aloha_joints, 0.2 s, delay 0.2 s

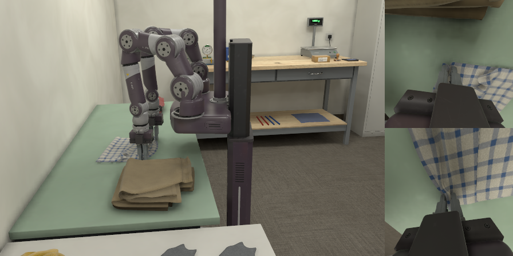R joints -18 15 57 111 0 -3 -72, 273 -120 163, 0 0 -100, 100 0 0, 13. L joints -17 24 45 119 2 -7 105, 270 124 163, -1 1 -100, 100 -1 -1, 11. Torso joints 717. Base. Camera -98 1461 759, 11 -94 -32, -99 -10 -2
[-0.304, 0.419, 0.783, 2.080, 0.027, -0.130, 1.841, 0.12, -0.314, 0.262, 0.994, 1.937, -0.003, -0.050, -1.256, 0.14, 0.717, 0.000, 0.000, 0.000]

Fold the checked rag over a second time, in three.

[-0.295, 0.433, 0.776, 2.061, 0.028, -0.118, 1.831, 0.08, -0.311, 0.270, 0.986, 1.928, 0.045, -0.044, -1.307, 0.08, 0.716, 0.000, 0.000, 0.000]
